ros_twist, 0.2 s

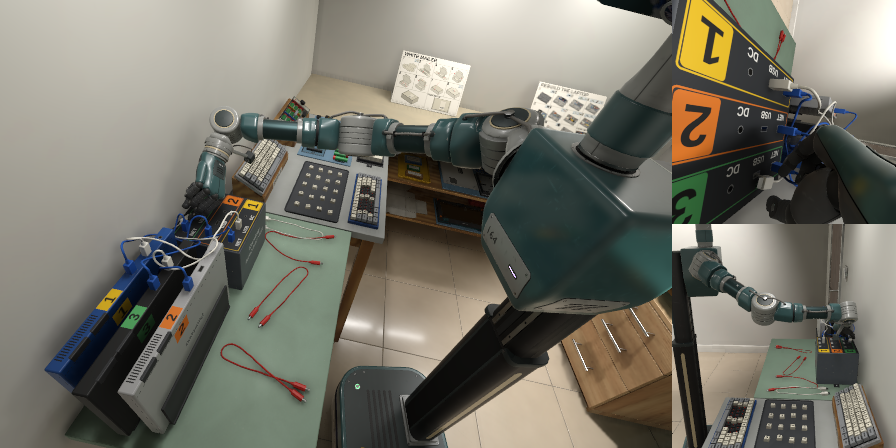R 683 -243 181, 65 32 -68, -52 85 -9, 13, tips 15 27 125, 15 66 126, 6 44 74, -10 40 66, -21 39 60. Base. Camera 440 329 716, -14 -72 -68, -99 4 16

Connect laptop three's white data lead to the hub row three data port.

twist: {linear: {x: 0.011, y: 0.006, z: -0.044}, angular: {x: 0.00, y: 0.00, z: 0.00}}
gripper: {position: 0.012}
thumb: {thumb_x: 0.000, thumb_y: 0.000, thumb_z: 0.000}
index: {index_x: 0.000, index_y: 0.000, index_z: 0.000}
middle: {middle_x: 0.000, middle_y: 0.000, middle_z: 0.000}
ring: {ring_x: 0.000, ring_y: 0.000, ring_z: 0.000}
little: {little_x: 0.000, little_y: 0.000, little_z: 0.000}
cmd_vel: {linear: {x: 0.000, y: 0.000}, angular: {z: 0.00}}
